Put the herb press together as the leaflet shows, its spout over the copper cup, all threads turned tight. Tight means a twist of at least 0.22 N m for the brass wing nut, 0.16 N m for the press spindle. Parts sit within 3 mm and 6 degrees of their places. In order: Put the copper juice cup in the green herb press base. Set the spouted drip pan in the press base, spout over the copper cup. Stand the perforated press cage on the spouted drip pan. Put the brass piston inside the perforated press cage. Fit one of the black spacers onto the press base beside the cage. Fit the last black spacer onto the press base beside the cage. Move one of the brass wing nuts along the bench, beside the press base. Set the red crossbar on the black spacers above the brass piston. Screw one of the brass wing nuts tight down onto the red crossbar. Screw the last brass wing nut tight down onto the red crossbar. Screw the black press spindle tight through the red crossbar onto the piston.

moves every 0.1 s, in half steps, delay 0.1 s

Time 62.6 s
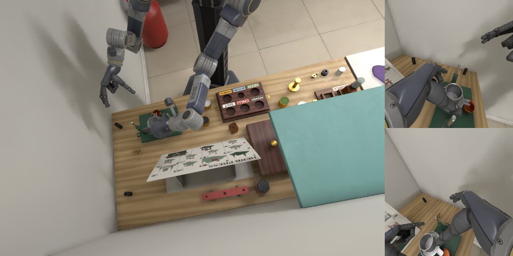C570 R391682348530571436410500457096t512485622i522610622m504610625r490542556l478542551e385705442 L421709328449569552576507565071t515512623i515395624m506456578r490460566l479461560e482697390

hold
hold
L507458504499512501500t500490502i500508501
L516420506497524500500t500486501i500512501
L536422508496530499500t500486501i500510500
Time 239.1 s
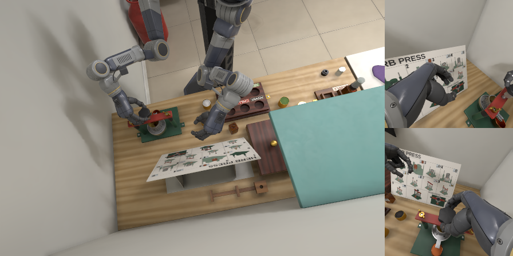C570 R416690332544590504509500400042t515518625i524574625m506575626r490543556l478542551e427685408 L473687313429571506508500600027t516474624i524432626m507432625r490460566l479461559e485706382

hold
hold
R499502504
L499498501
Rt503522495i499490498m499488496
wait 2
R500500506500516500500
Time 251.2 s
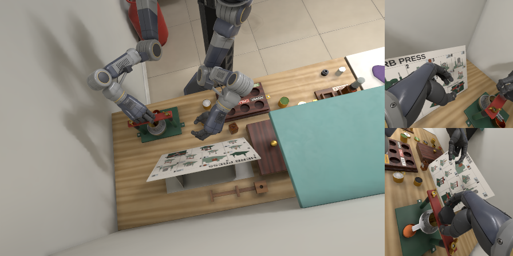C570 R416696333500600500579500439056t515512624i524582625m507582625r490540566l479539560e420681406 L473687313429571506508500600027t516474624i524432626m507432625r490460566l479461559e485706382

Rt500503500i500499500m500499500
Rt501509499i500496499m500496499r500500498l500500499
Rt500504500i500495500m500499500r499500500l500499500
Rt500499500i500495500m499500500l500500501
R500498503t500502500i500499500m500499500l500500501
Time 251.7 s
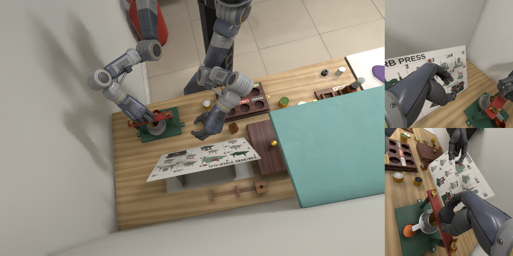C570 R416696332500600500579500439046t515517624i524576625m506578625r490540566l479539560e420681406 L473687313429571506508500600027t516474624i524432626m507432625r490460566l479461559e484706382

Rt501511498i499497499m500495499r500500498l500501498
Rt502519496i499493499m500491498r501500497l501500497
R500498503500522500500t502520496i499492499m500491498l501501497
R501498501500564500500t502520496i499490499m500490498r500500497l501501497
R501498501499592501500r500500497
R500498500499600501500r500500497l500500498
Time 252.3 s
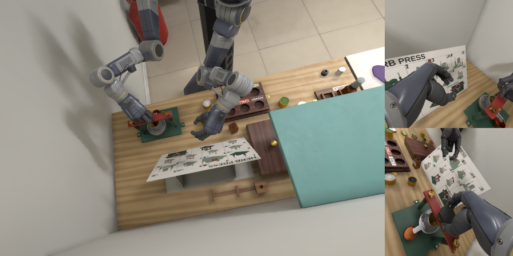C570 R416696333500600500556500417042t513519624i524575625m507577625r490540562l479540556e426689411 L473687313429571506508500600027t516474624i524432626m507432625r490460566l479461559e484706382

R499500499500602500500t507520496r500500497l500500498e550530526
R496500499500602500500
R499498501500578500500t512521496r500501497l500501498
R504498501499538501500t515520496i497491498m499492498l500501498
hold
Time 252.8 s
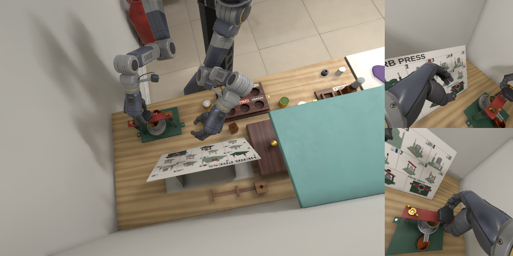C570 R415696332500600500478500402038t507521623i525575625m507573625r490541558l479541553e435694416 L472687312430571506508500600027t516474624i524432626m507432625r490460566l479461559e484706382

R510498501t517519496i498490498m499495499r499501499l500501499
hold
Rt509510499i499495499m500498499
Rt499500500i499500500m501500500r501499500l500499500
Rt500499500i500502500m500502500
Rt501497500i500503500m500503500
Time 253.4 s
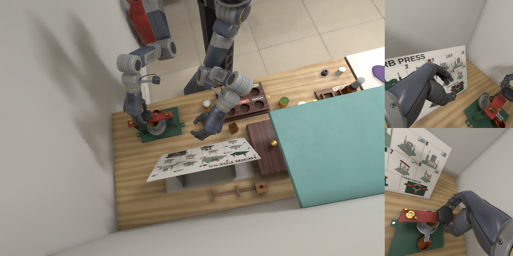C570 R415695332500600499476499403041t505519623i524576625m506574625r491541557l478541551e435694416 L473687313429571506508500600027t516474624i524432626m507432625r490460566l479461559e484706382

Rt502497500i500504500m500504500
Rt504492500i500507500m500508500r500500502l501500501
Rt507491501m500509500r499499504l501498503
Rt507493501m500506500l501499505
Rt505498501r500500506l500499503
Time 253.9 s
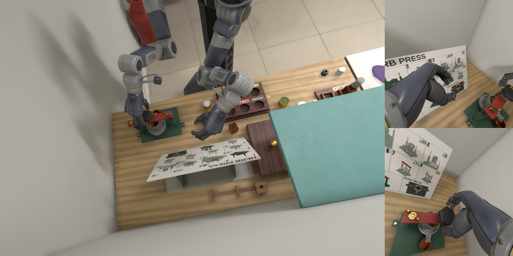C570 R416695332500600499476499403060t512509624i524584625m506584625r490540560l479539555e435694415 L473687312429571506508500600027t516474624i524432626m507432625r490460566l479461559e485706382

Rl500500502
Rr500501503l500500502
Rt501500500r500500502
Rt501500500l500500502
Rl500500502
hold
R500482503
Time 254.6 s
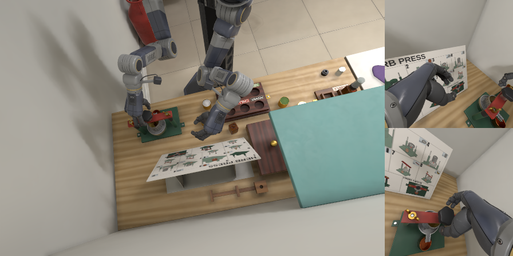C570 R416695332500600500476499403060t515509624i524584625m506584625r491540566l479539559e435694415 L473687312429571506508500600027t516474624i524432626m507432625r490460566l479461559e484706382

R500452503
R497432516
R492426536
R489434560501500499500
R486450579
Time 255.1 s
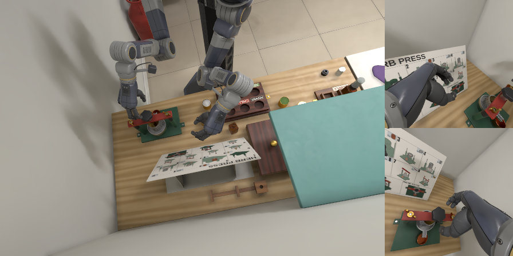C570 R415681337500600499476499403060t515509624i524584625m506584625r491540566l478539559e435688411 L473687312429571506508500600027t516474624i524432626m507432625r490460566l479461559e484706382

R486464582
R487474572
R490480553e500498500
R493488534e504496498
R497492521e507496498
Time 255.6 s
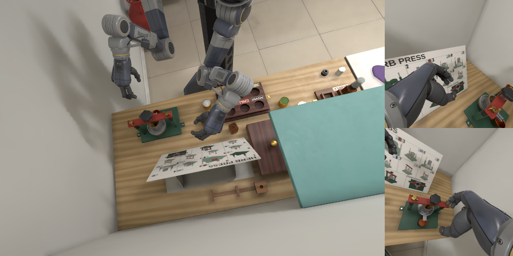C570 R412672355500600499476500403060t515509624i524584625m506584625r491540566l478539559e434688411 L473686313429571506508500600027t516474624i524432626m507432625r490460566l479461559e484706382

R499496513e510496498
R499496507e510496498
Re507498498
hold
hold
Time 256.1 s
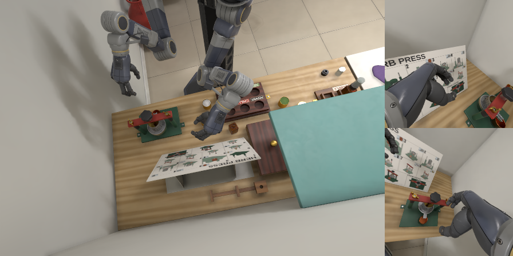C570 R412672356500600500476500403060t515509624i524584625m506584625r491540566l478539559e436688411 L473687313429571506508500600027t516474624i524432626m507432625r490460566l479461559e484706382

hold
hold
hold
hold
hold
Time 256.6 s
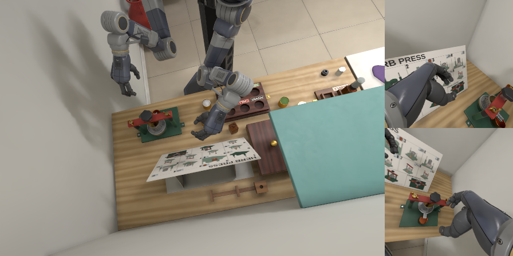C570 R412672356500600500476500403060t515509624i524584625m506584625r491540566l478539559e436687410 L473687313429571506508500600027t516474624i524432626m507432625r490460566l479461559e484706382

hold
hold
hold
hold
hold
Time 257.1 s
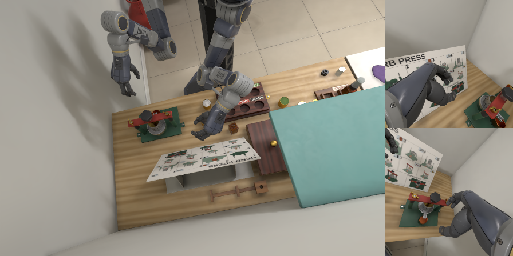C570 R412672356500600500476500403060t515509624i524584625m506584625r491540566l478539559e436687410 L473687313429571506508500600027t516474624i524432626m507432625r490460566l479461559e484706382

done
